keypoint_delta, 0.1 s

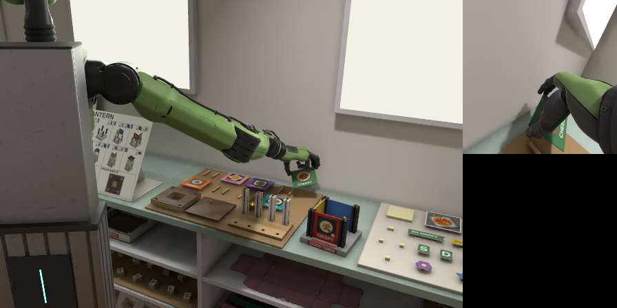R 264 589 1422, 31 87 37, 94 -34 0, 80, tips 15 0 124, 24 92 126, 6 97 125, -10 41 59. Base. Camera 685, 0 35 94, 100 -1 0

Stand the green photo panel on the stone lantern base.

R514501483497493502464500537t500507501i500500500m500494500r500500500 B500500500
